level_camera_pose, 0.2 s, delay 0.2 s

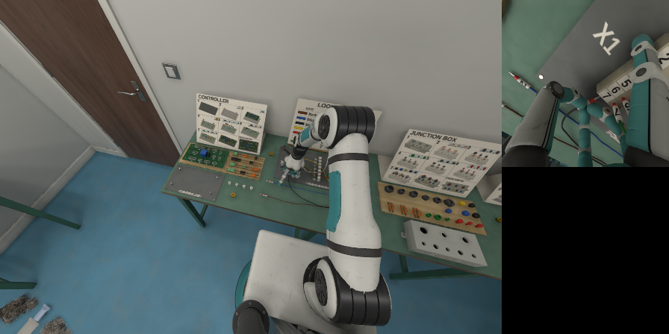R 223 885 541, -7 99 -8, 92 3 -38, 4, tips 0 -10 132, 100 -32 140, 6 8 133, -7 7 133, -99 -32 139. Base. Camera 1760, 0 83 55, 100 0 0
R556721385493599492592503462004t500500500i500500500m500500500r500500500l500500500 B500500500

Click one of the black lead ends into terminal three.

R556719387508599486592487463000t500504498i502499499m498497497r503498497l498499499
